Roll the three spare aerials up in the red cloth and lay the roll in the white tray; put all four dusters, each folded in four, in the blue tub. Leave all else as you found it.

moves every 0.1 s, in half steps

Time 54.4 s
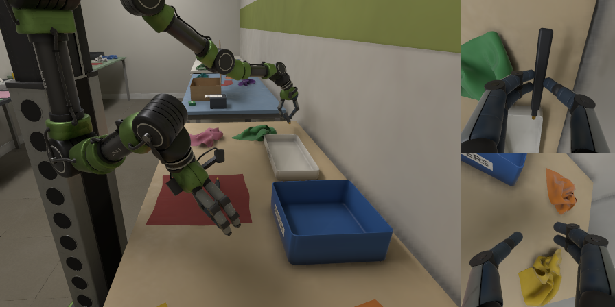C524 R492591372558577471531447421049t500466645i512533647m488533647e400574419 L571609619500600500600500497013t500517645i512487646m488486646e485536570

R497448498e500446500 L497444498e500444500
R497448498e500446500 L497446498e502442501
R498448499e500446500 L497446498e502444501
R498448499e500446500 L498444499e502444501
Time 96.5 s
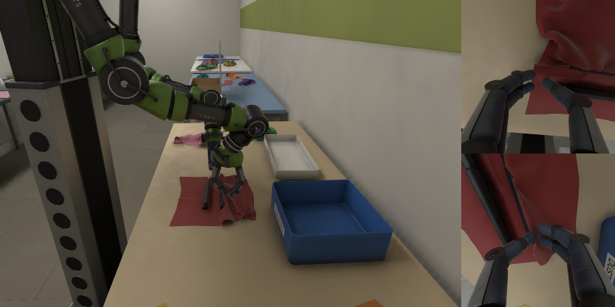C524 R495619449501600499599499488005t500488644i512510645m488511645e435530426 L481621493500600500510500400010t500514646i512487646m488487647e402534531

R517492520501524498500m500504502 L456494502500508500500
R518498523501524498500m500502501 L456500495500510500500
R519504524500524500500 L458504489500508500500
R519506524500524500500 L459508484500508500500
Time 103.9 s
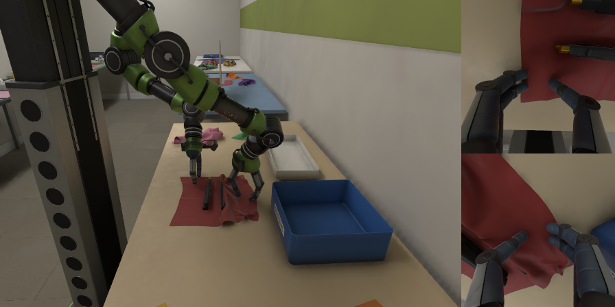C524 R508626456501600499591499458033t500473646i512522647m488525646e458517432 L464627488500600500500500400035t500527646i512475647m488475647e396531539

R477444498500490500500t500501500m500499500 L500454503500490500500t500501500i500499500m500497500
R470440493500484500500m500498500 L505448504500488500500t500496500i500504500m500503499
R468450486500478500500t500504500m500498500 L522448504500486500500t500494500m500505499
R467464478500474500500 L538452503500484500500i500504500
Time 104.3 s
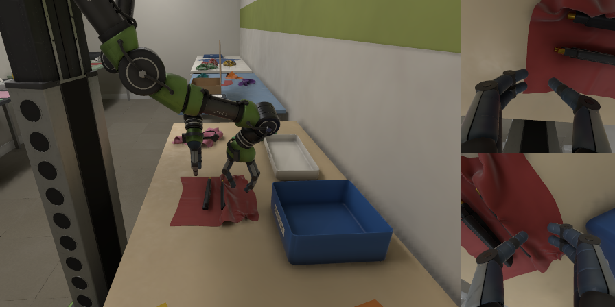C524 R504617455501600500594499466031t500475646i512523646m488523646e444526429 L466619489500600500507500400031t500524646i512476647m488476647e393530540

R466474472500470500500 L554464501500482500500m500503500
R466480469499468502500 L563472500501482498500
R466482469499468502500 L568480499501482498500m500501500
R470486473498472499500 L568482499500482500500
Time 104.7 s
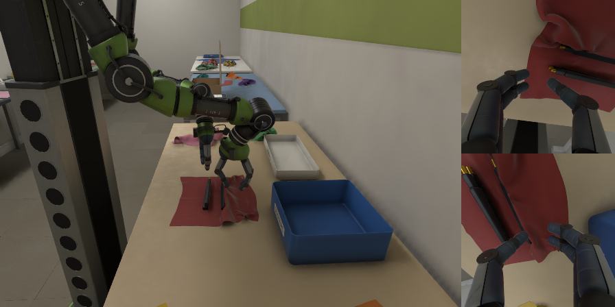C524 R498614450501600500599499483030t500476646i512523646m488523646e437529427 L477614489500600500517500401029t500523646i512478647m488478647e396532537

R479492482498480499500 L563484500500482500500
L554486501500484500500
R494498495500494500500 L536490499
hold
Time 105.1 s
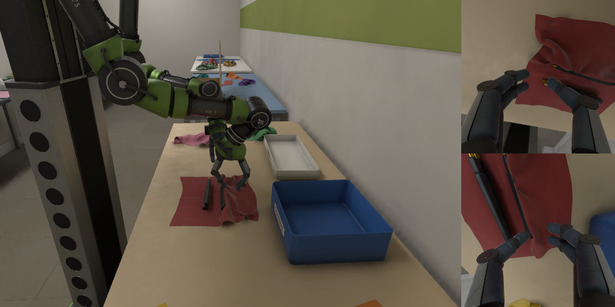C524 R497613448501600499600499490030t500476646i512523646m488523646e434531426 L485612489500600500525500403029t500523646i512478647m488478647e402534533

L506498499
hold
hold
hold
R500504500 L497504500
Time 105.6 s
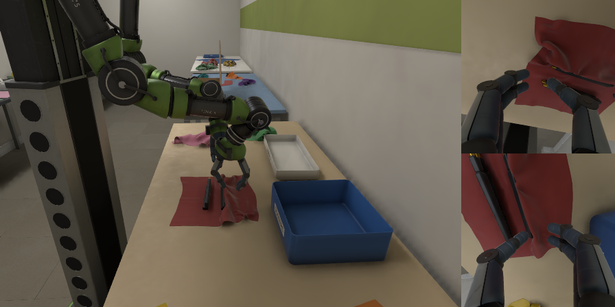C524 R496613448501600499600499491030t500476646i512523646m488523646e434531426 L486612489500600500525500403029t500523646i512478647m488478647e402534533

R500518500e502518501 L497518500e500518500
R500534500e502536501 L497534500e500536500
R497546500e500550500 L498546499e500550500
R497544500e500548500 L498544499e500548500
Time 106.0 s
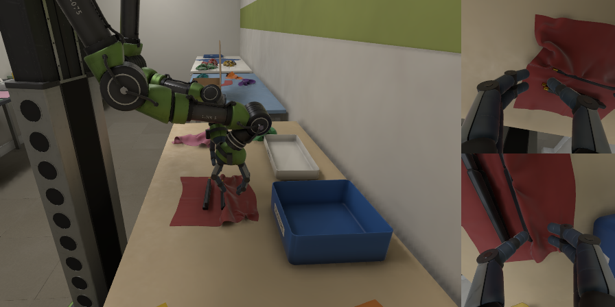C524 R497618448501600499600499491030t500476646i512523646m488523646e434535426 L486617489500600500525500403029t500523646i512478647m488478647e402538533

R497532500e500536500 L498532499e500536500
hold
hold
hold
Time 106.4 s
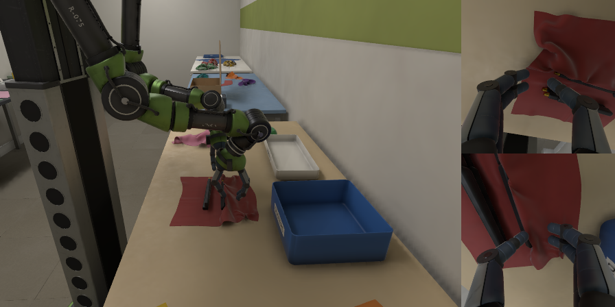C524 R496622448501600499600499491030t500476646i512523646m488523646e434540426 L486621489500600500525500403029t500523646i512478647m488478647e402543533

hold
R498494499e502492501 L498494499e503494500
R498480499e502478501 L500480500e503480500
R498462499e502462501 L498462499e500462500
R498450499e500450500 L497450500e500450500
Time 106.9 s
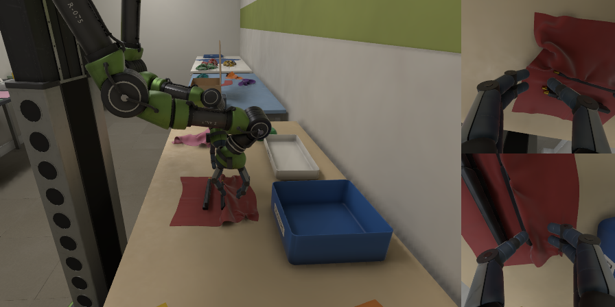C524 R497619448501600499600499491030t500476646i512523646m488523646e434537426 L486618489500600500525500403029t500523646i512478647m488478647e402540533

R497448500e502446501 L497448500e500448500
R497458500e502456501 L497460500e503458500
hold
hold
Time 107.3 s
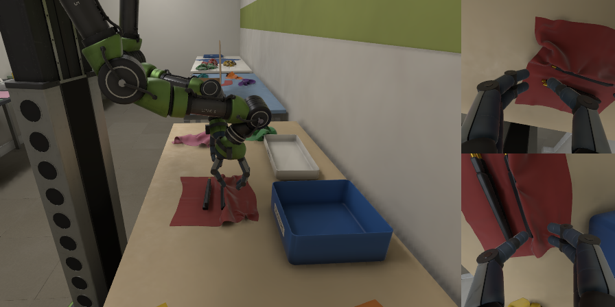C524 R496612448501600499600499491030t500476646i512523646m488523646e434530426 L486611489500600500525500403029t500523646i512478647m488478647e402533533

hold
hold
R497502498t500502499i500499500m500499500 L500500500t500498500i500501500m500501500
R495506496500498500500t500508498i500495499m500495499 L500504500500502500500t500492497i500506498m500506498
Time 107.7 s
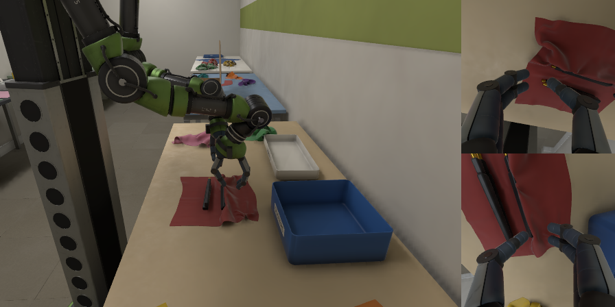C524 R496612448501600499600499491030t500476646i512523646m488523646e434529426 L486611489500600500525500403028t500523646i512478647m488478647e402533533

R492510494500496500500t500504499i500498500m500498500 L502512501500504500500t500496500i500504500m500503500
R490514493500494500500t500509497i500493498m500493498 L503516502500506500500t500492497i500506498m500506498
R489520492500492500500t500497501i500501501m500501501 L506522502501506498500t500485494i500512496m500512496
R487524490500490500500 L508526503501508498500t500498500i500502500m500502500
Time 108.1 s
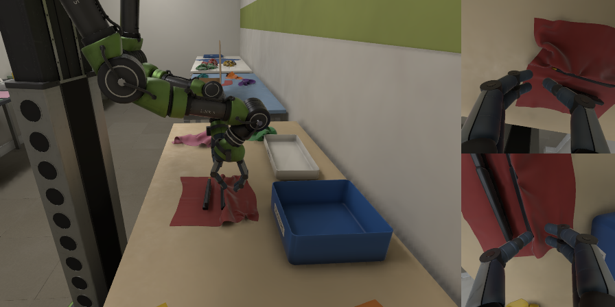C524 R495614447501600499600499494018t500483643i512518645m488518645e434529426 L486613489500600500523500403011t500513643i512485645m488485645e404533532

R486528489502490501500i500503501m500503501 L508532503501510498500t500506503i500497502m500497502
R485530486500488503500 L506534505500510500500
R487532488500490503500 L505536504500508500500
R489534492500490500500 L505536504500506500500
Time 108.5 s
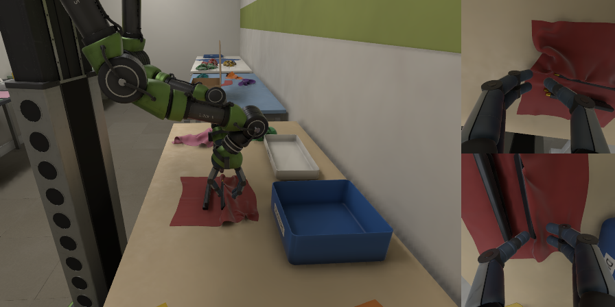C524 R493619446500600500600500500026t500478645i512521647m488521647e434529426 L488619490500600500518500402019t500518646i512483647m488483646e407534531

R494532495 L502534501
R494530498500496500500 L500530500
R497524500500496500500 L500526500
R497520500 L500522500
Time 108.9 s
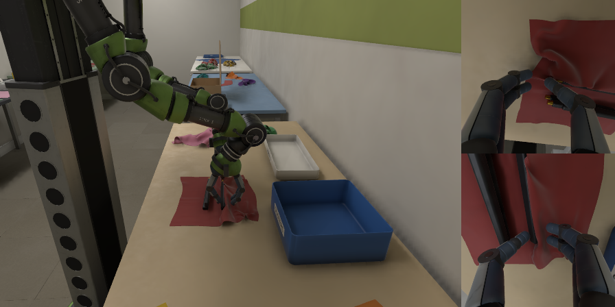C524 R493625445500600500600500503026t500478645i512521647m488521646e436528426 L488624490500600500516500401019t500519646i512483647m488482647e410534530

R498516499 L497518500
R498512499 L498512499
hold
L498502499
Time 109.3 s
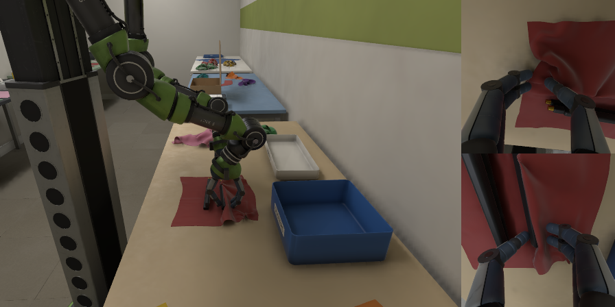C524 R492627445500600500600500504026t500478645i512521647m488521646e438528427 L488627490500600500516500401019t500519646i512483647m488482647e411534529

hold
hold
R498500499
R498502499 L497502500
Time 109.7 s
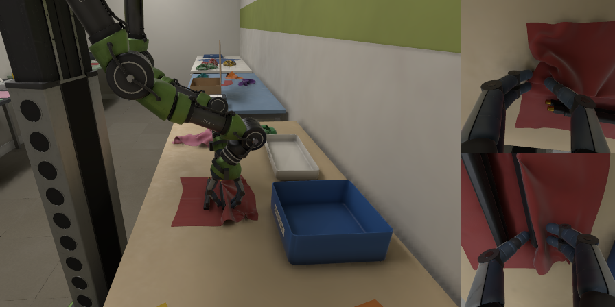C524 R493627445500600500600500504026t500478645i512521647m488521646e438528427 L488627490500600500516500401019t500519646i512483647m488482647e411534529

R498504499 L497504500
L500506500
R497504500 L500506500
R497504500
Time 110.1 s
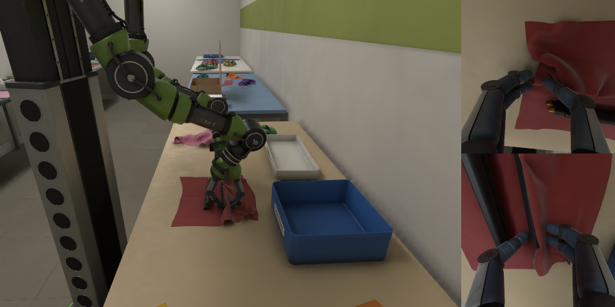C524 R493628445500600500600500504026t500478645i512521647m488521646e439527427 L488628490500600500516500401019t500518645i512483647m488482647e411534529

R499504502 L497506500t500501500
R500502500t500500501
hold
hold
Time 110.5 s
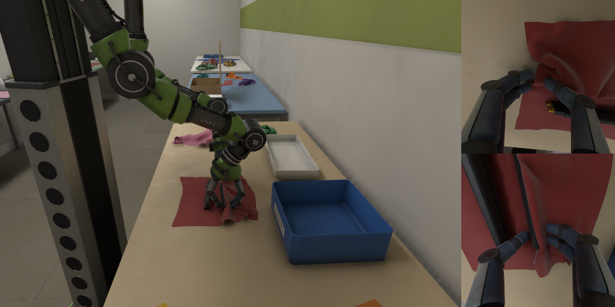C524 R493628445500600500600500504026t500478646i512521646m488521646e439527427 L488628490500600500516500401019t500518645i512483647m488482646e411534529

hold
Rt500496500i500504500m500504500 Lt500497501i500504500m500503501
Rt500488500i500510500m500510500 L497504500t500496500i500505500m500504500
R500502500t500486499 L497502500i500505500m500505500
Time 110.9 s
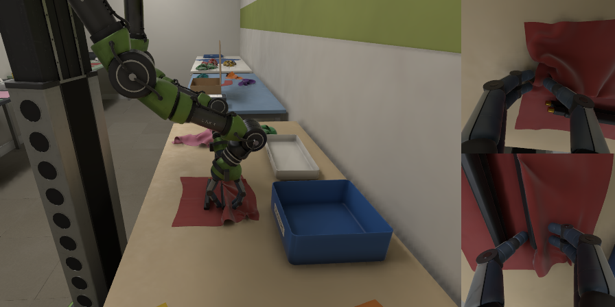C524 R493628445500600500600500504036t500473646i512526646m488526646e440527427 L489628490500600500516500401014t500516645i512486647m488485647e411534529

R500502500t500487499m500507500 Lt500495500i500505500m500505500
R503502500t500491499i500504500m500505500 Li500505500m500505500
R503502500t500497500i500504500 Lt500496500i500505500m500505500
R503502500i500501500m500501500 L497504500t500495500i500506500m500505500
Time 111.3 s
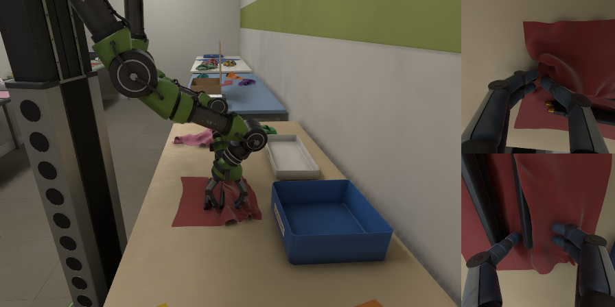C524 R493628445500600500600500504050t500463645i512530646m488530646e440527427 L489628490500600500516500401005t500513645i512491647m488490647e411534529

R503502500t500509499i500494499m500494499 Lt500495500i500506500m500505500
R503502500t500519497i500487498m500487498 Lt500495500i500506500m500505500
R504502498t500525493i500482495m500482495 Lt500501500i500506500m500505500
R503502500t500517495i500486497m500486497 Lm500506500
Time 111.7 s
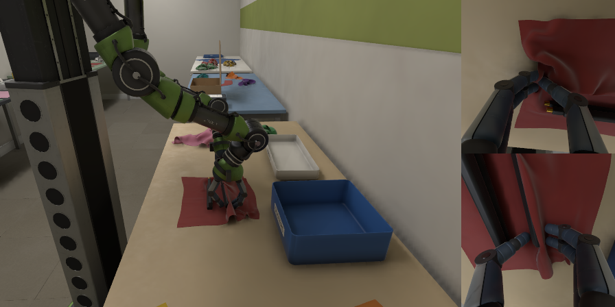C524 R494629445500600500600500504016t500483641i512516643m488516643e441526427 L489628490500600500516500401000t500510645i512497647m488495647e411534529

Rt500490504i500511503m500511503 L496504502m500506500
R500500500t500481506i500518504m500517504 Lt500489496i500508496m500507497
Rt500480505i500518503m500517503 Lt500478489i500515491m500513492
Rt500488502i500513502m500513502 L497502500t500471483i500521487m500518488
